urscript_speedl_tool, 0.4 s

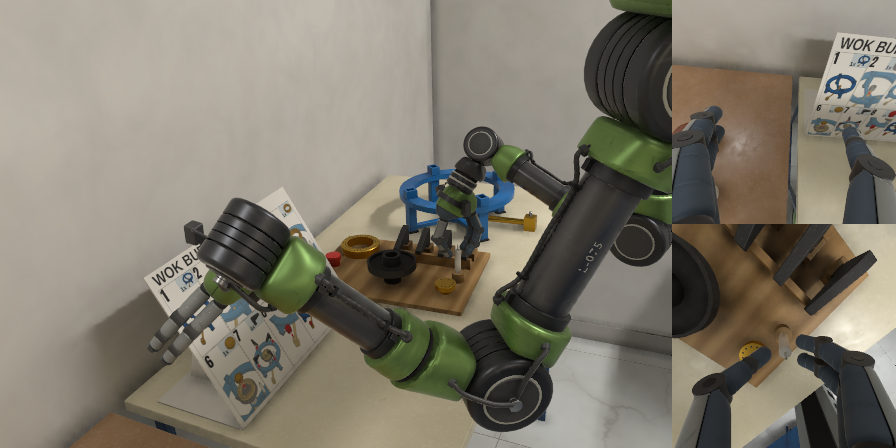R 216 626 1219, 3 100 7, 92 -6 38, 27, tips 0 -23 145, 12 21 146, -12 22 147. L -216 433 698, -59 74 31, 47 0 88, 126, tips 0 75 145, 12 -74 147, -12 -74 147. Base. Camera 719, -3 41 91, 100 8 0

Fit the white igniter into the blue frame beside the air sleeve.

speedl(in_tool([0.001, 0.000, 0.001, 0.00, 0.00, 0.00]), a=5) # right
rq_move(215) # right
set_thumb([0.000, 0.012, 0.000]) # right
set_index([0.000, -0.010, 0.000]) # right
set_middle([0.000, -0.011, 0.001]) # right
speedl(in_tool([0.000, 0.000, 0.000, 0.00, 0.00, 0.00]), a=5) # left
rq_move(0) # left
set_thumb([0.000, 0.000, 0.000]) # left
set_index([0.000, 0.000, 0.000]) # left
set_middle([0.000, 0.000, 0.000]) # left
set_base([0.000, 0.000, 0.000])
